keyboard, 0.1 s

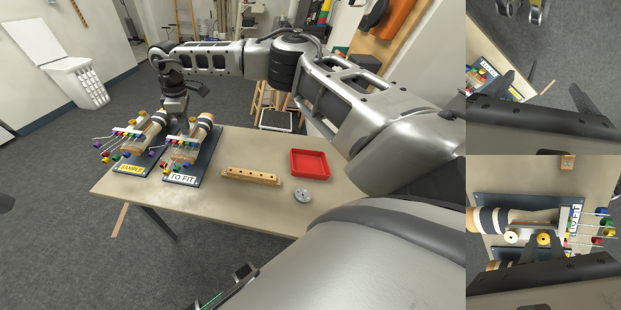R -160 323 424, 0 100 0, 6 0 -100, 24. L -345 184 58, 0 100 0, -86 0 -51, 110. Base. Head -31 47. Camera 1278, 0 73 68, 100 0 0

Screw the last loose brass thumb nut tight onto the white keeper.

R> z15
